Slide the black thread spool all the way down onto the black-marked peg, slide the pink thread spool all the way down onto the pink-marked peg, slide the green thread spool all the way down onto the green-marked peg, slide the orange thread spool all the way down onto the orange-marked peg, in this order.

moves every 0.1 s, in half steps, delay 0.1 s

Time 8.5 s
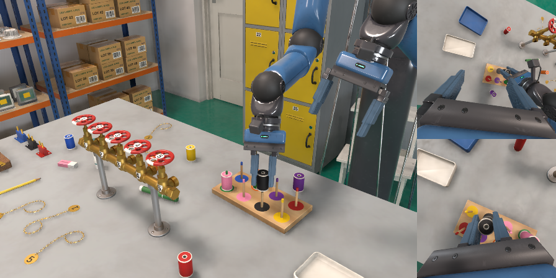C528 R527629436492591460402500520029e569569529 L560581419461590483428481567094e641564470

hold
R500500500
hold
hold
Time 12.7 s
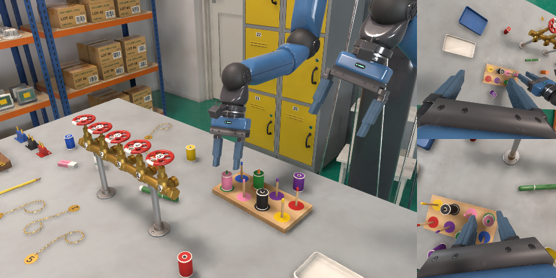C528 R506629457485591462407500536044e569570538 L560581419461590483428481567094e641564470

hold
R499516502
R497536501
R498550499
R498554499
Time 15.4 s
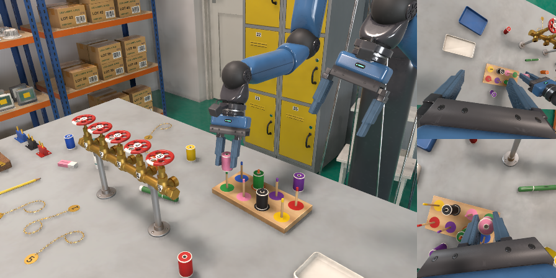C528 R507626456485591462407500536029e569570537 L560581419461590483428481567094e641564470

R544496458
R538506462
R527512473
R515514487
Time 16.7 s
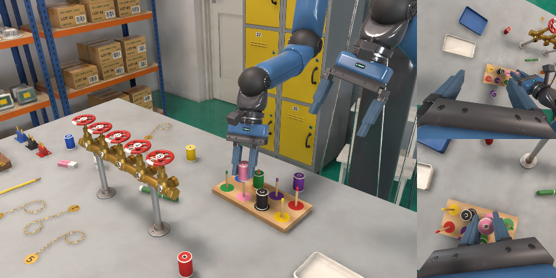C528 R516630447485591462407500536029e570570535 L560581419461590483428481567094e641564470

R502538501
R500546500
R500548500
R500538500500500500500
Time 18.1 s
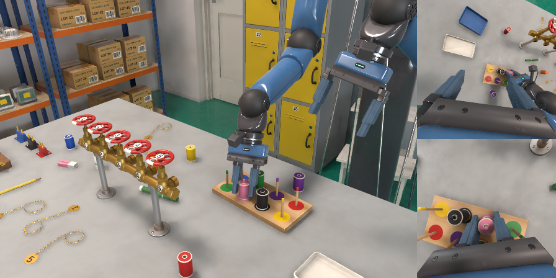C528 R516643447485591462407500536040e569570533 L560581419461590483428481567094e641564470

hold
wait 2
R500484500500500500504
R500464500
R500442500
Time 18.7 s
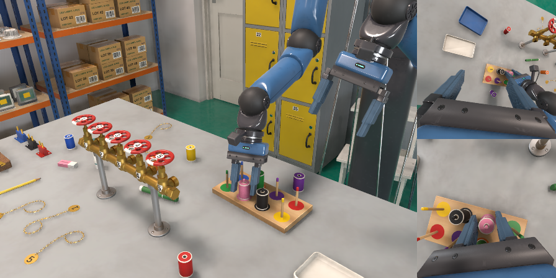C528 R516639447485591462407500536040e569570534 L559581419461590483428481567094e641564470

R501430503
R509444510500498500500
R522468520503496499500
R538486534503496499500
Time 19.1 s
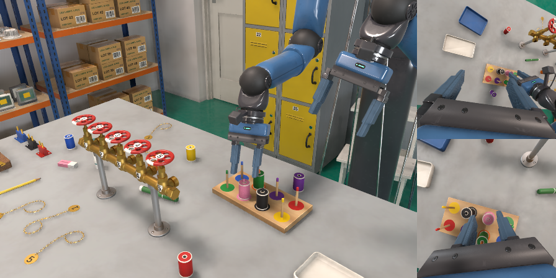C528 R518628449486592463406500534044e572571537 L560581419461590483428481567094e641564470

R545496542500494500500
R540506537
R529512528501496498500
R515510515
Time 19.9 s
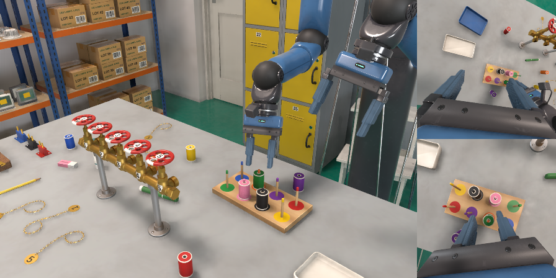C528 R527629457488592463405500531044e578572546 L559581419461590483428481567094e641564470

R498536499
R498550499
R498554499
R500544500
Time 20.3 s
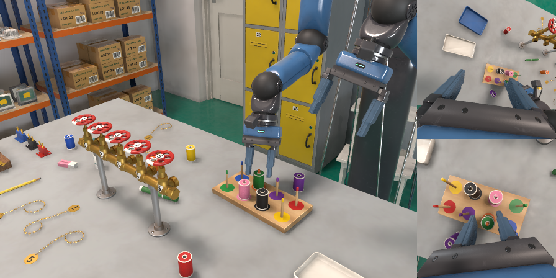C528 R527639457488592463405500531044e577572545 L560581419461590483428481567094e641564470

R500528500
R501512503
R501502503
hold
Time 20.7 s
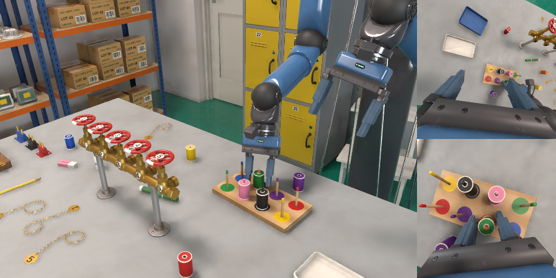C528 R527643457488592463405500531044e577572545 L560581419461590483428481567094e641564470

R500500500499500502476
hold
hold
hold
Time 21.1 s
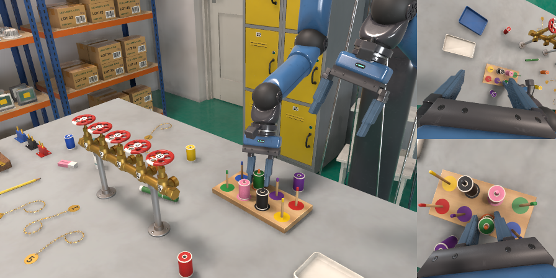C528 R527643457487592462405500531030e577572545 L560581419461590483428481567094e641564470

hold
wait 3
R500488500
R500474500
R500460500
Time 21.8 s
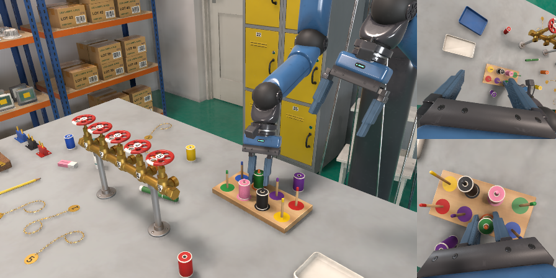C528 R527641457487592462405500531029e577572545 L560581419461590483428481567094e641564470

R500452500
R500448500
R497446501
R478456499501506498500
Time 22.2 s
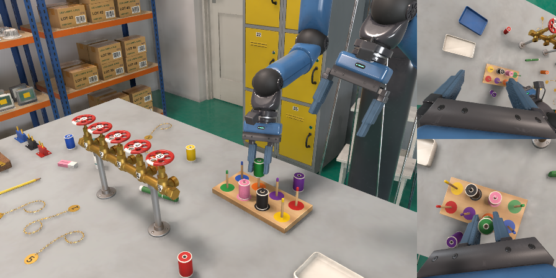C528 R527631457487592462405500531029e578572546 L560581419461590483428481567094e641564470

R456470501501510498500
R432486501500514500500
R419498502500518500500
R426506500502516501500
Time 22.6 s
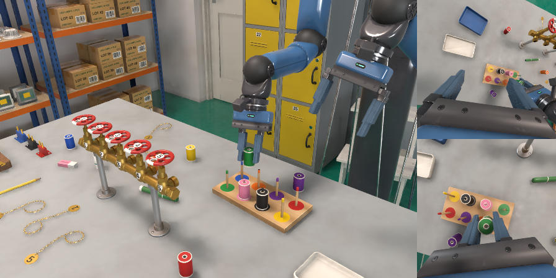C528 R515625458485592463408501539029e573571541 L560581419461590483428481567094e641564470

R445512500501510503500
R471512501499506502500
R492510503
hold
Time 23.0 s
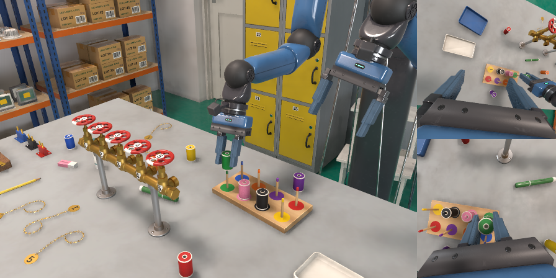C528 R505628458482592465411500546029e569570538 L559581419461590483428481567094e641564470

hold
hold
hold
R500508500
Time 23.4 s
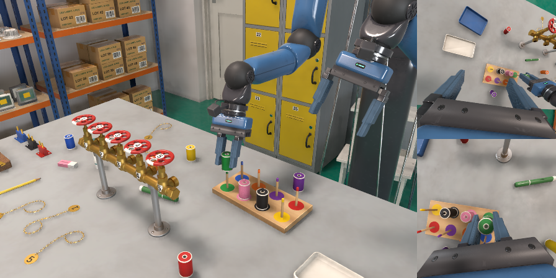C528 R505628458482592465411500545029e570571538 L560581419461590483428481567094e641564470

R500518500
R501528498
R502536501
R502544501
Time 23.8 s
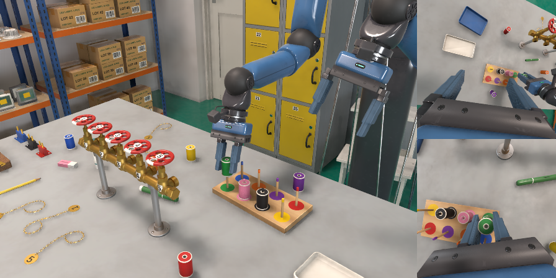C528 R505634458482592465411500545029e569570537 L560581419461590483428481567094e641564470

R500548500
R500538500
R500526500
R500514500
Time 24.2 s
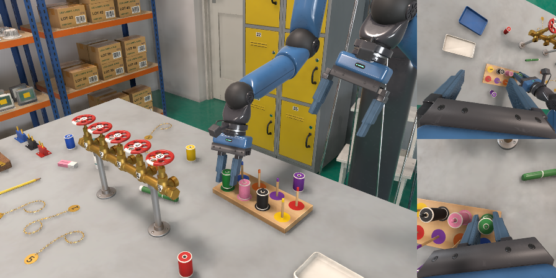C528 R505643458482592465411500545029e568570536 L559581419461590483428481567094e641564470

hold
hold
R502502501500500500511
hold
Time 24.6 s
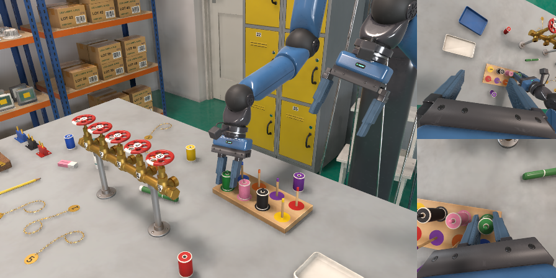C528 R505643458481592464411500545029e568570536 L560581419461590483428481567094e641564470

hold
hold
hold
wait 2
R500482500500500500504
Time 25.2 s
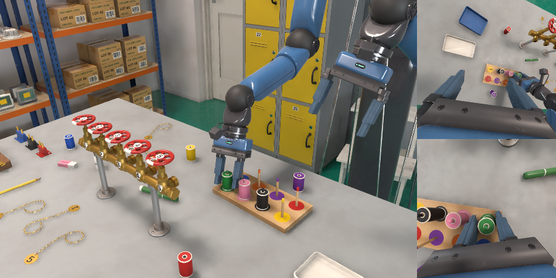C528 R506644458482592465411500545040e568570536 L560581419461590483428481567094e641564470

R500462500
R499442502
R497428503
R477432512500504500500
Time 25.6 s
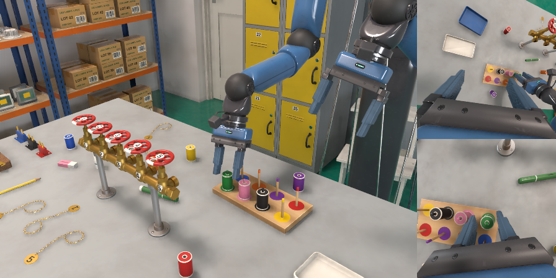C528 R505632458482592464411500545044e570571538 L560581419461590483428481567094e641564470

R455446524500506500500
R433462534500508500500
R420476544497510501500
R414488548497512501500
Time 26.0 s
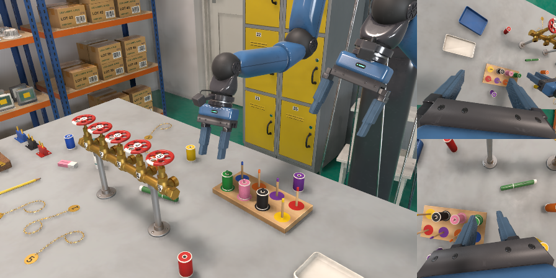C528 R492623465479591465414500551044e565570537 L560581419461590483428481567094e641564470

R413494549499512502500
R414498548499510502500
R414500548499510502500
R414506548498512504500
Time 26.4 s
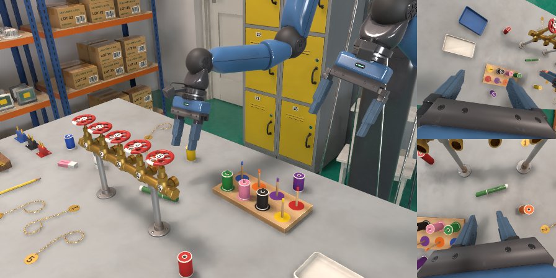C528 R472622476476591465418500558044e556568536 L560581419461590483428481567094e641564470

R414514548498512504500
R419528545499512502500
R426540540499512502500
R445548531499508502500
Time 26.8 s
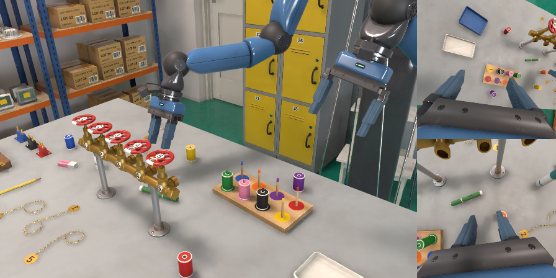C528 R454628486472590467424500565044e544563535 L560581419461590483428481567094e641564470

R467546521499506502500
R485528509
hold
R502498501
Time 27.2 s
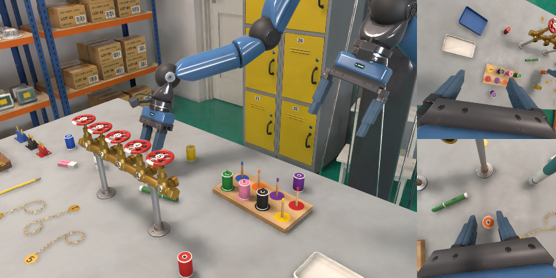C528 R449635489470590467426500567044e540561535 L559581419461590483428481567094e641564470

hold
R500502500
R498516499
R497530501
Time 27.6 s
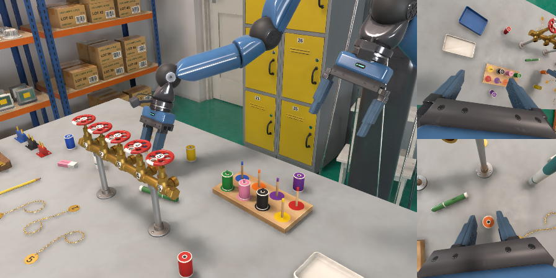C528 R449636489470590467426500567044e539561534 L560581419461590483428481567094e641564470

R497540501
R500546500
R502538501
R502524501
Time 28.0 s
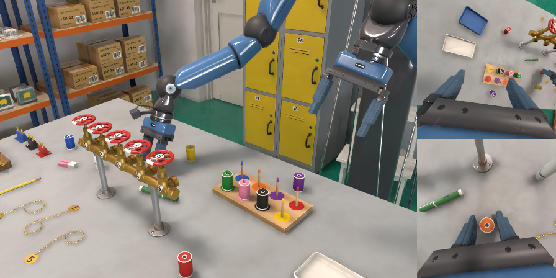C528 R449645489470590467426500567044e535558533 L559581419461590483428481567094e641564470

R500510500
hold
hold
R502500501500500500476
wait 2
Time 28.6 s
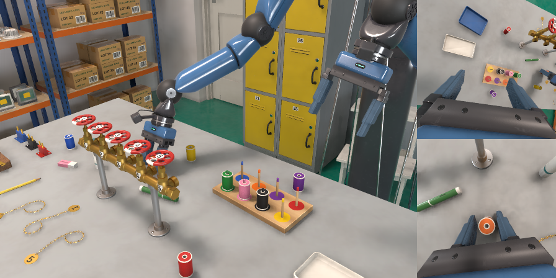C528 R449647489470590467426500567044e534557533 L560581419461590483428481567094e641564470

hold
hold
hold
hold
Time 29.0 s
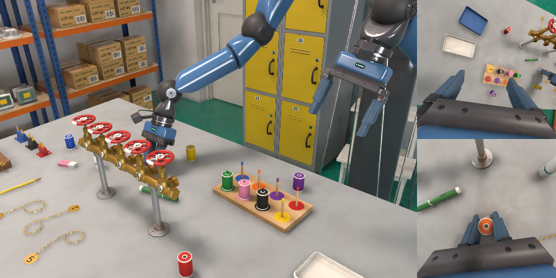C528 R449647489470590467426500567029e534557533 L560581419461590483428481567094e641564470

hold
R503472499500498500500
R511444496500494500500
R524422489500490500500
R539408484500488500500
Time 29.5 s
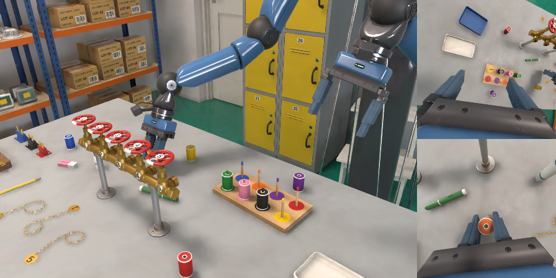C528 R452636488471590466423499564029e541562535 L559581419461590483428481567094e641564470

R559412475498486499500
R575430467498486499500
R588454462501486498500
R599476458501486498500
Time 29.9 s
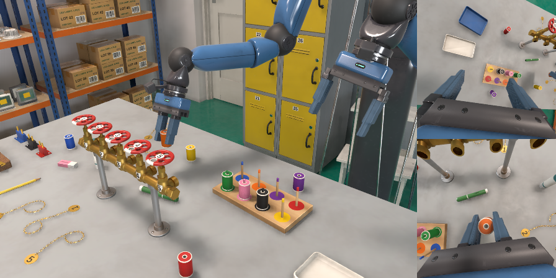C528 R468621482475590463417500556029e555567537 L560581419461590483428481567094e641564470

R603490458500486500500
R603498458498486499500
R603500458498484499500
R603500458498484499500
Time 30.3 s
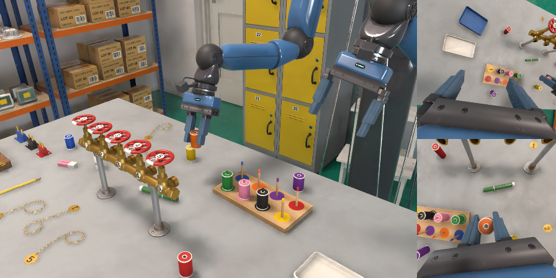C528 R490620472479589461411499546029e568571541 L560581419461590483428481567094e641564470

R603502458501486498500
R603504458501486498500
R603512458498486499500
R598520460498486499500
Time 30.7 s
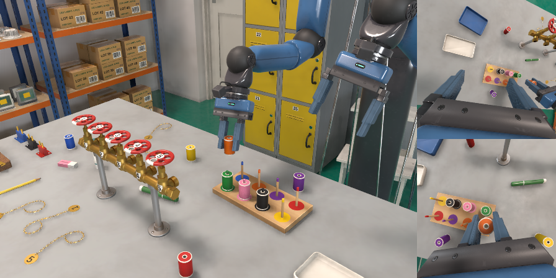C528 R513621463483590459407499537029e577572546 L560581419461590483428481567094e641564470

R582528468498488499500
R561532476500492500500
R534526487
R511516494
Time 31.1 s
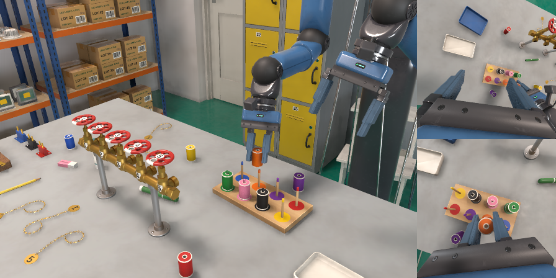C528 R527627457485590458405499531029e579572548 L560581419461590483428481567094e641564470

hold
hold
hold
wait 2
R500508500
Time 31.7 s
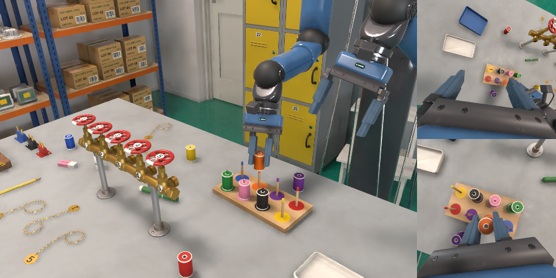C528 R527628457486590458405499531029e579572548 L560581419461590483428481567094e641564470

R500516500
R502526501
R502536501
R500544500
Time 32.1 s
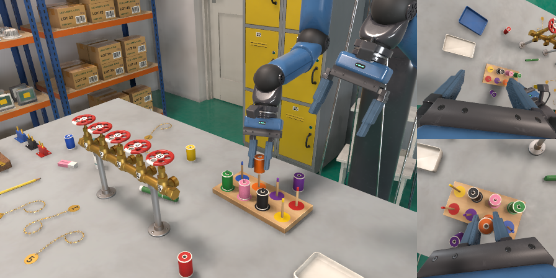C528 R527633457486590458405499531029e579572548 L560581419461590483428481567094e641564470

R500548500
R499540502
R501528503
hold
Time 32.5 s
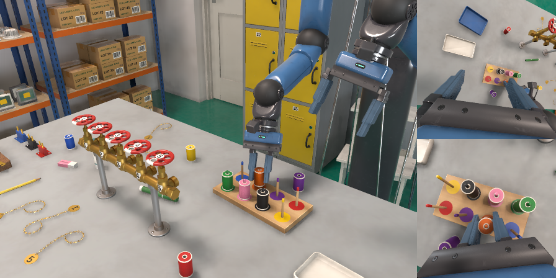C528 R527642457486590458405499531029e578572547 L560581419461590483428481567094e641564470

R500502500
R500500500
hold
R500500500500500500511
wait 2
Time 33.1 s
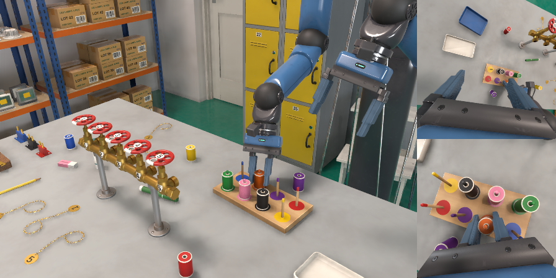C528 R527643457486590458405499531029e578572547 L560581419461590483428481567094e641564470

hold
hold
R500500500
R500498500500500500504
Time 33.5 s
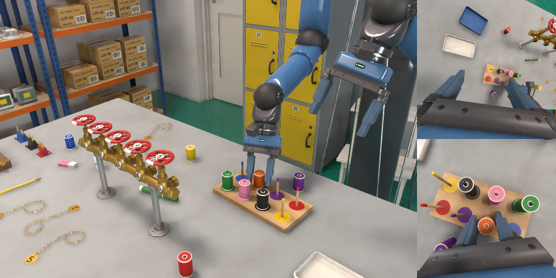C528 R527643457486590458405499531040e578572547 L560581419461590483428481567094e641564470

R500484500
R500466500
R502446501
R502430501
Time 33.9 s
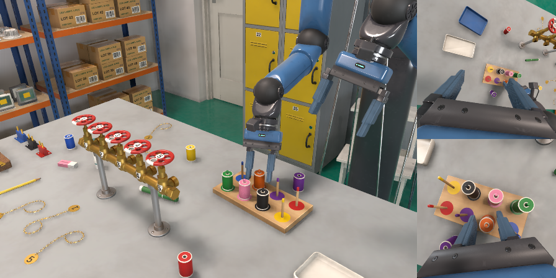C528 R527636457486590458405499531044e579572548 L560581419461590483428481567094e641564470

R505424509
R512424518500500500540
R519428532501500498540
R525436543501500498540
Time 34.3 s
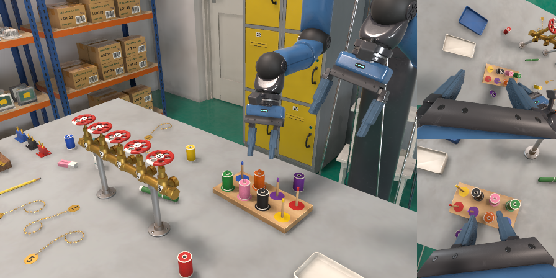C528 R529619461486590458405500531046e582572552 L560581419461590483428481567094e641564470

R524454541500500500540
R518470530500500500533
R508486517
hold
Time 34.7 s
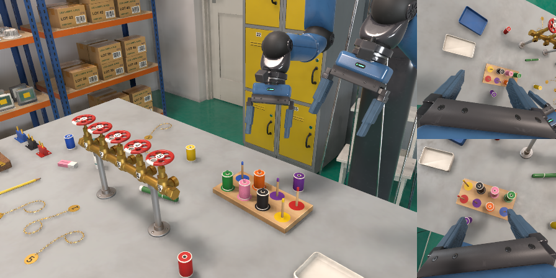C528 R533612468486589458405500531094e586571558 L560581419461590483428481567094e641564470

R500502500
hold
hold
hold
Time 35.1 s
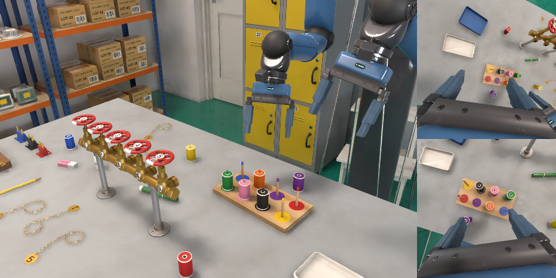C528 R533612468486590458405500531094e586571558 L559581419461590483428481567094e641564470

hold
hold
hold
hold
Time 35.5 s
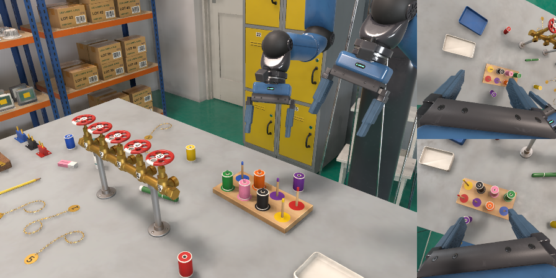C528 R533612468486590458405500531094e586571558 L560581419461590483428481567094e641564470

hold
hold
hold
hold
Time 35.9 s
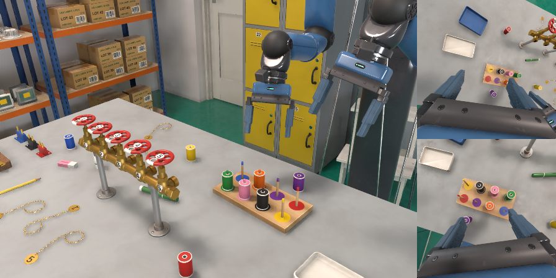C528 R533612468486590458405500531094e586571558 L560581419461590483428481567094e641564470

hold
hold
hold
hold
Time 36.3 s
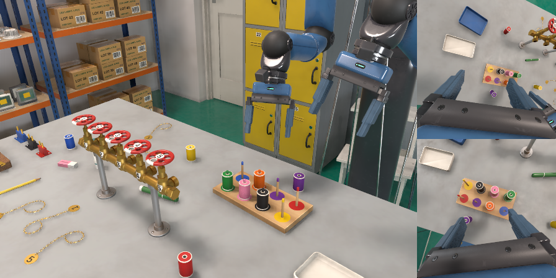C528 R533612468486590458405500531094e586571558 L560581419461590483428481567094e641564470

done
